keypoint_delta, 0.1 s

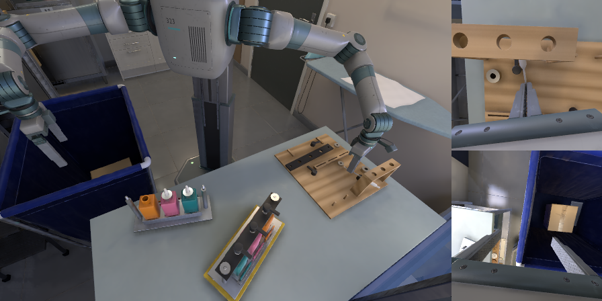R -596 559 504, 0 100 0, -46 0 89, 128. L 584 739 563, 6 100 -7, -79 0 -61, 4. Base. Camera 789, 1 74 67, 100 -1 0

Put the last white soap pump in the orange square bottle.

R500500500 L469496539504501502497501497 B500500500
